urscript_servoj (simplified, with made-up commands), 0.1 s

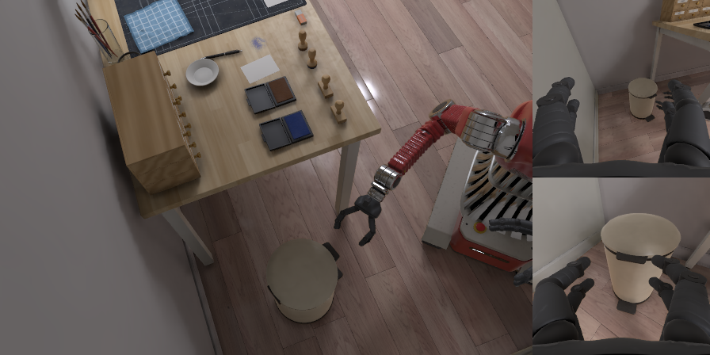R joints -8 12 33 126 -140 26 -101, 475 -497 396, 90 -21 -38, -23 -97 0, 86, tips 18 -51 147, 18 51 147, -18 51 146, -18 -52 146. L joints 84 -5 -37 141 30 -101 108, 501 -110 797, 56 -78 -28, -83 -54 -13, 126, tips 18 74 147, 18 -74 147, -18 -74 147, -18 74 147. Torso joints 11. Camera 999 -417 1945, -35 -26 -90, -42 90 -9
right: servoj([-0.1317, 0.2047, 0.5767, 2.1995, -2.4443, 0.4528, -1.7707])
right: rq_move(81)
right: set_thumb([0.018, -0.051, 0.147])
right: set_index([0.018, 0.051, 0.147])
right: set_middle([-0.018, 0.051, 0.146])
right: set_ring([-0.018, -0.052, 0.146])
left: servoj([1.4727, -0.0937, -0.6543, 2.4657, 0.5243, -1.7609, 1.8925])
left: rq_move(0)
left: set_thumb([0.018, 0.074, 0.147])
left: set_index([0.018, -0.074, 0.147])
left: set_middle([-0.018, -0.074, 0.147])
left: set_ring([-0.018, 0.074, 0.147])
set_torso([0.011])

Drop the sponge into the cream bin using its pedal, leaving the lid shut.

right: servoj([-0.1353, 0.2016, 0.5806, 2.2087, -2.4483, 0.4666, -1.7662])
right: set_middle([-0.018, 0.052, 0.147])
right: set_ring([-0.018, -0.052, 0.147])
